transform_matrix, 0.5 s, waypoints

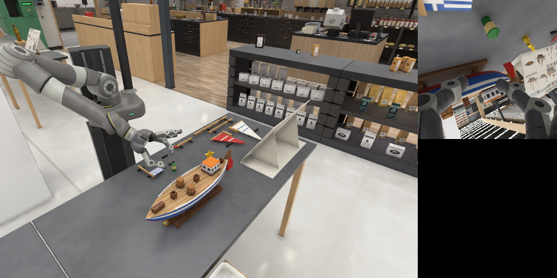R 511 135 126, 47 65 -59, -48 76 44, 46, tips 0 -45 177, 30 124 157, 0 24 178, -30 124 157. Base. Camera 1353 -191 776, -71 46 -53, 54 84 1
matrix: -0.738 -0.480 0.474 0.511 -0.075 0.757 0.649 0.135 -0.671 0.443 -0.594 0.126; gripper: 0.046; thumb: 0.000 -0.045 0.177; index: 0.030 0.124 0.157; middle: 0.000 0.024 0.178; ring: -0.030 0.124 0.157
base: 0.000 0.000 0.000

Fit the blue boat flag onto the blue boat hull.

matrix: -0.888 -0.384 0.255 0.462 -0.233 0.851 0.472 0.091 -0.398 0.360 -0.844 0.105; gripper: 0.020; thumb: 0.000 -0.023 0.176; middle: 0.000 0.019 0.177; ring: -0.030 0.124 0.158
